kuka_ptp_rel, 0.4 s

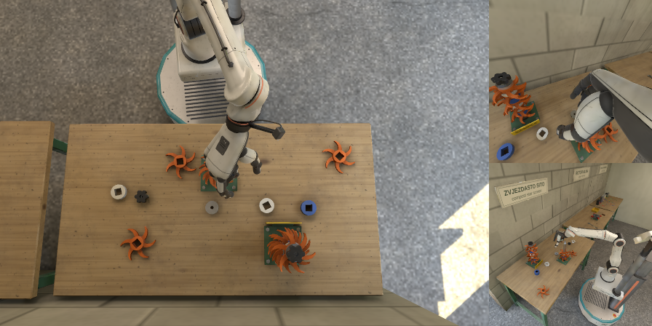R joints -17 3 89 -51 66 73, 695 108 305, 35 26 -90, 58 -81 -1, 53, tips 21 15 177, 21 118 178, 9 62 105, -14 56 94, -30 56 85. Torso joints 311. Base. Camera 800 103 1214, -17 2 -98, 11 99 0

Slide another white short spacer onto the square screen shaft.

PTP_REL {A1 -2.52, A2 7.51, A3 1.57, A4 -0.72, A5 -10.39, A6 8.43}
